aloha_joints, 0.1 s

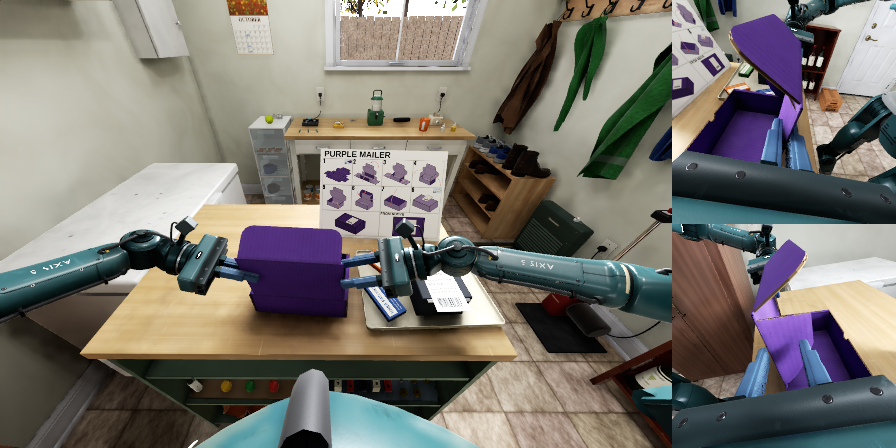R joints 64 60 -86 116 -45 23 -78, 413 -59 165, 17 93 -34, 98 -14 11, 39. L joints 71 61 -90 96 -25 56 -102, 431 136 163, -10 -94 -34, -98 14 -10, 6. Torso joints 480. Base. Camera 115 -8 539, 78 -7 -63, -9 -100 0
[1.233, 1.057, -1.571, 1.679, -0.439, 0.974, -1.783, 0.06, 1.110, 1.054, -1.501, 2.028, -0.784, 0.401, -1.359, 0.35, 0.480, 0.000, 0.000, 0.000]

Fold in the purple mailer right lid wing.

[1.234, 1.057, -1.573, 1.678, -0.441, 0.974, -1.780, 0.01, 1.119, 1.176, -1.503, 2.057, -0.743, 0.461, -1.379, 0.50, 0.480, 0.000, 0.000, 0.000]
